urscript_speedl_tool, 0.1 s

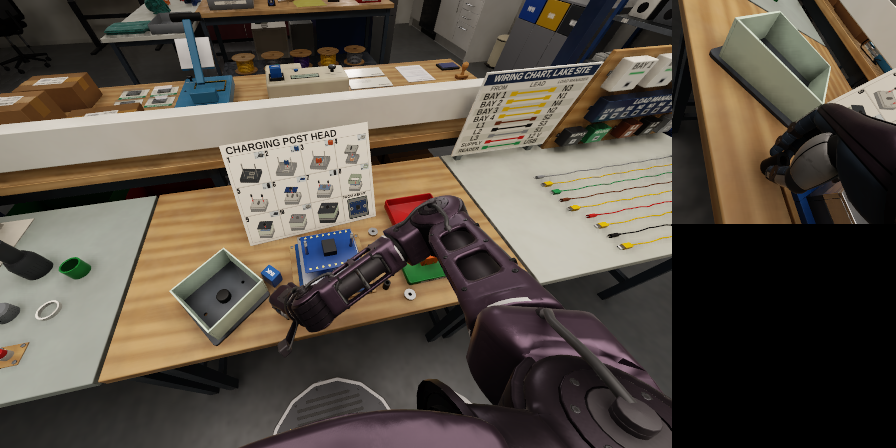R -120 601 201, 1 100 0, -78 1 62, 9, tips 13 27 104, 20 47 105, 5 49 106, -8 36 47, -18 35 43. Base. Head -13 52. Camera 642, 0 78 62, 100 0 0

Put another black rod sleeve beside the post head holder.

speedl(in_tool([0.007, 0.001, 0.045, 0.01, 0.00, -0.05]), a=5)
rq_move(255)
set_thumb([0.000, 0.000, 0.000])
set_index([0.000, 0.000, 0.000])
set_middle([0.000, 0.000, 0.000])
set_ring([0.000, 0.000, 0.000])
set_little([0.000, 0.000, 0.000])
set_base([0.000, 0.000, 0.00])
set_head([0.00, 0.00])
